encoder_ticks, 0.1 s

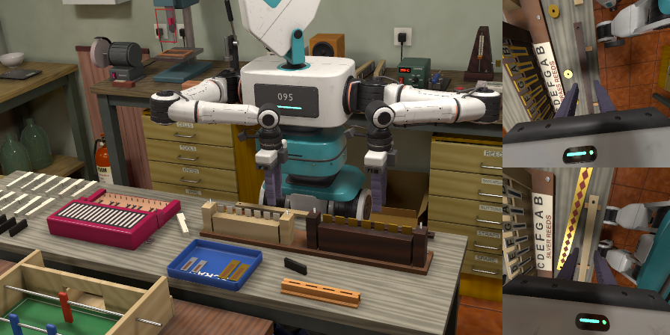R joints 96 12 -95 122 -87 84 19, 274 0 55, 0 0 -100, -100 -1 0, 37. L joints 99 86 -91 140 -84 95 -35, 282 317 88, 1 0 -100, -100 0 -1, 39. Torso joints 309. Base. Camera 1779 690 906, -81 -41 -41, -42 91 -8
3139,2187,971,3441,1058,3004,2269,37,3180,3023,1007,3645,1094,3124,1650,39,309,0,0,2048

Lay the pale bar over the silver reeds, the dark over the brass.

3111,2184,936,3439,1013,2984,2274,37,3124,3025,973,3651,1021,3069,1651,39,309,0,0,2048
